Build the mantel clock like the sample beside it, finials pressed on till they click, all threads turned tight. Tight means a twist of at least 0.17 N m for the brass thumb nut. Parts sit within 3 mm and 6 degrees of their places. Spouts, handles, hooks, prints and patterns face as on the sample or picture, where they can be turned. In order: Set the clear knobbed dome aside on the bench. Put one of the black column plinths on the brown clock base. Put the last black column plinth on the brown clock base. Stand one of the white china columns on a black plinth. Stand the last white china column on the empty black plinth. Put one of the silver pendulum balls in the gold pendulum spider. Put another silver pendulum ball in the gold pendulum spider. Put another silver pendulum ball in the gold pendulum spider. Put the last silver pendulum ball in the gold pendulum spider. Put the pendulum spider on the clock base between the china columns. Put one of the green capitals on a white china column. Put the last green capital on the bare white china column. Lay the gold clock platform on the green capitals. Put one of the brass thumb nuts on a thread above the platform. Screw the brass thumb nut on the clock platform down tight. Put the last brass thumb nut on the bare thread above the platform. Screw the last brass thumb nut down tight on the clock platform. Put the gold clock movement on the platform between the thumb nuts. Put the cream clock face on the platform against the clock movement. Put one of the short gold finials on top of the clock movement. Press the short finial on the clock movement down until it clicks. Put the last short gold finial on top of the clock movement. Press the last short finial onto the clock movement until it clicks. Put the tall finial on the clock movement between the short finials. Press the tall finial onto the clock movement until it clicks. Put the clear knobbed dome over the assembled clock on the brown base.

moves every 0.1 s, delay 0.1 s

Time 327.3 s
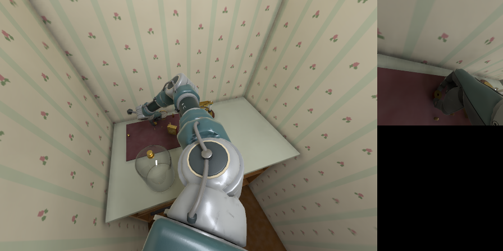C549 R430668405500600500520500598009t514529624i515562625m507543570r490540562l479540556e487567354 E427549

R500496498
R500489498m500500497r500501497l500500498
R501480498e506488502
R502468498m500500497l500501498
R506460497
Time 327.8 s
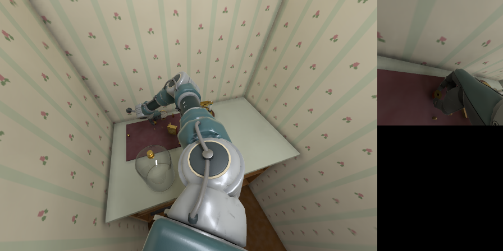C549 R430664405500600500520500598009t515529624i515562625m507544565r490541558l479540553e489565354 E427549

R518456495500499500500m500501498r499501499
R532458493500498500500
R544465492500497500500
R550473492499496500500r500501499l500501499
R552479494499495500500
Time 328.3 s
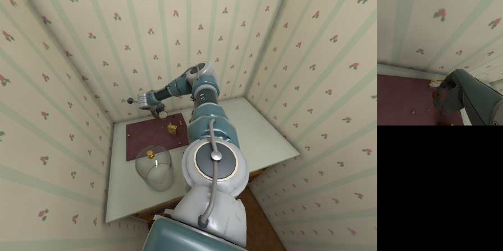C549 R442644403500600501518499598009t515529624i515562625m507545563r490542557l478541551e510557356 E427549

R553483496499494500500e562502483
R554486498500494500500e559505480
R556488501500493500500e556507476
R556489505500493500500e552506473
R556491509499493500500
